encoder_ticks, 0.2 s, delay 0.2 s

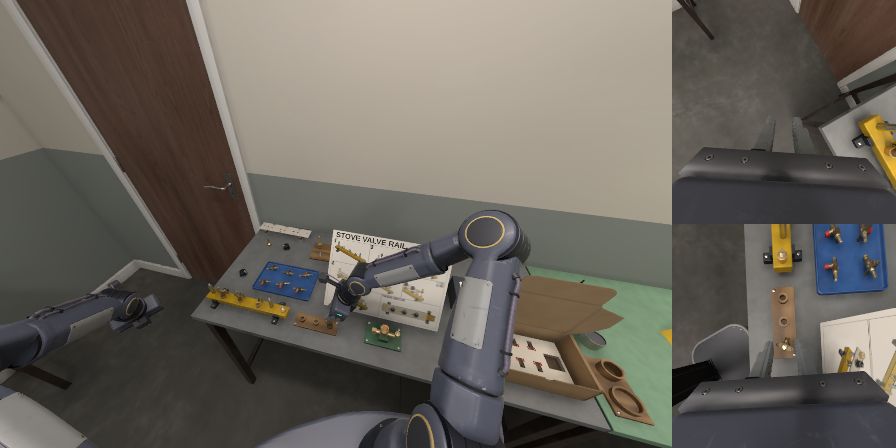R joints 21 45 31 115 -55 23 -16, 450 -88 104, 18 38 -91, 90 -43 0, 30. L joints 42 45 19 83 -65 29 45, 570 496 93, 39 21 -90, 50 -87 1, 24. Torso joints 573. Base. Head -13 39. Camera 58 -18 798, 76 -17 -63, -22 -97 0
2287,2557,2398,3358,1422,2305,1871,30,2522,2564,2262,2989,1311,2373,2562,24,573,0,0,2048,1902,2487

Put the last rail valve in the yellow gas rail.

2285,2561,2391,3358,1418,2299,1869,30,2522,2566,2261,2988,1310,2373,2563,24,573,0,0,2048,1902,2487
